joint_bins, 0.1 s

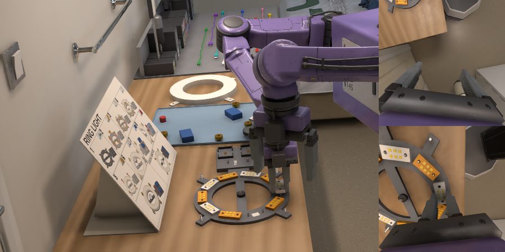R joints 98 22 69 116 -67 -84 45, 357 -10 33, 0 0 -100, -96 29 0, 23. L joints 152 57 40 102 84 111 -139, 472 328 281, 0 0 -100, -72 69 0, 94. Torso joints 650. Base. Camera 855 1316 868, -19 -89 -41, -96 26 -12

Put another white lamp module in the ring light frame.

127 128 127 128 127 129 128 46 128 128 128 128 128 128 128 255 128 128 128 128
